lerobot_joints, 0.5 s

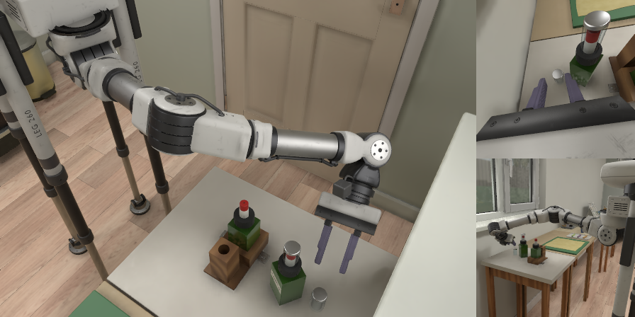R joints 8 100 -111 69 -115 105 125, 886 91 99, 30 -73 -62, -93 -37 -1, 36. Torso joints 593. Base. Camera 1055 -293 780, -51 47 -72, 68 73 -1
{"j1.pos": 8.4, "j2.pos": 99.9, "j3.pos": -111.0, "j4.pos": 69.0, "j5.pos": -115.2, "j6.pos": 105.1, "j7.pos": 125.1, "grip.pos": 33, "t1.pos": 593.5, "forward.pos": 0.0, "left.pos": 0.0, "turn_left.pos": 0.0}

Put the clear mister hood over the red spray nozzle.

{"j1.pos": 7.2, "j2.pos": 97.9, "j3.pos": -112.2, "j4.pos": 66.9, "j5.pos": -115.6, "j6.pos": 105.1, "j7.pos": 126.9, "grip.pos": 33, "t1.pos": 592.6, "forward.pos": -0.2, "left.pos": -0.2, "turn_left.pos": 0.0}
